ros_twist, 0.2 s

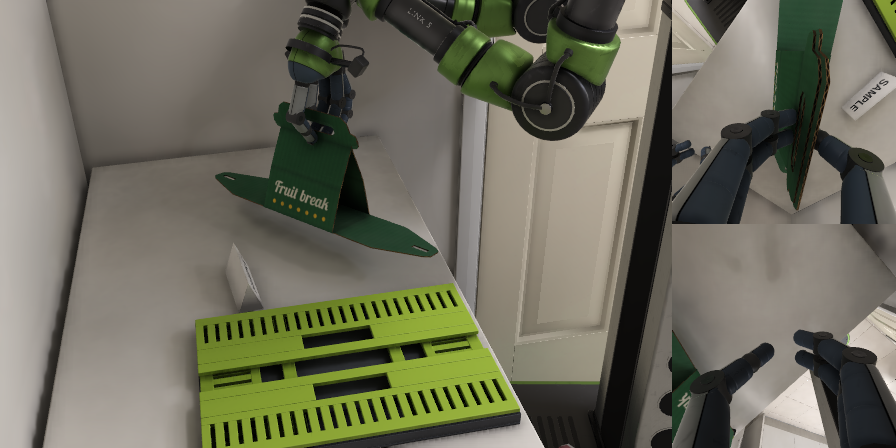R 479 -117 100, -9 7 -99, -59 -81 0, 20, tips 0 -19 145, 12 18 147, -12 18 147. L 477 94 184, -1 -3 -100, 59 80 -3, 0, tips 0 20 143, 12 5 144, -12 5 144. Base. Camera 377 1189 686, 7 -85 -52, -100 -5 -4

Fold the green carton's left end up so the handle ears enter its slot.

right_twist: {linear: {x: 0.233, y: 0.036, z: -0.009}, angular: {x: 0.10, y: 0.17, z: 0.00}}
right_gripper: {position: 0.020}
right_thumb: {thumb_x: 0.000, thumb_y: 0.000, thumb_z: 0.000}
right_index: {index_x: 0.000, index_y: 0.000, index_z: 0.000}
right_middle: {middle_x: 0.000, middle_y: 0.000, middle_z: 0.000}
left_twist: {linear: {x: 0.000, y: 0.007, z: -0.001}, angular: {x: 0.00, y: 0.00, z: 0.00}}
left_gripper: {position: 0.000}
left_thumb: {thumb_x: 0.000, thumb_y: 0.000, thumb_z: 0.000}
left_index: {index_x: 0.000, index_y: 0.000, index_z: 0.000}
left_middle: {middle_x: 0.000, middle_y: 0.000, middle_z: 0.000}
cmd_vel: {linear: {x: 0.000, y: 0.000}, angular: {z: 0.00}}
